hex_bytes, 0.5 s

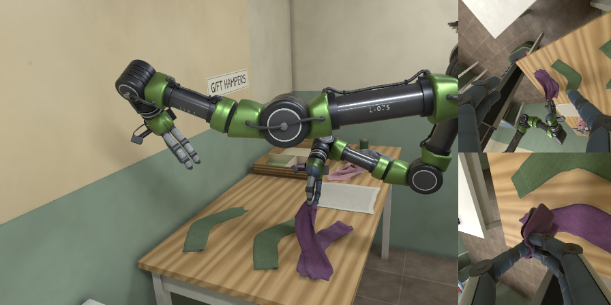R 231 543 1116, -22 87 -45, 40 50 77, 0, tips 0 -14 142, 12 0 144, -12 -1 146. L -135 283 890, 47 88 -2, -36 21 91, 100, tips 0 59 145, 12 -58 147, -12 -58 147. Base. Camera 1500, -2 29 96, 100 8 0

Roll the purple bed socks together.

8047F5808800800800FFF800800800800800800800800800800800800800800800348800800800800800800800800800800800800
